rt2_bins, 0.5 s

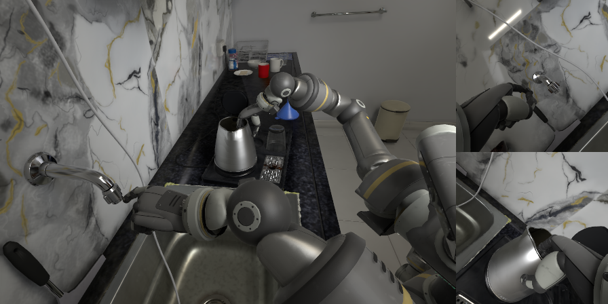R 497 -566 169, 3 -4 -100, 78 -62 5, 23, tips 12 21 104, 14 58 104, 3 54 105, -12 55 103, -25 67 92. L 836 -191 286, 44 -36 -82, -64 52 -57, 0, tips 28 -65 79, 24 -92 102, 4 -34 54, -8 -32 49, -18 -31 46. Camera 790 103 588, -26 -79 -56, -93 35 -7

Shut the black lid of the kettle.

0 134 126 176 129 130 130 163 128 129 128 130 127 128 128 131 128 129 131 128 129 125 128 128 128 128 128 128 128 255 128 128 128 128 128 128 128 128 128 128 128 128 128 128 128
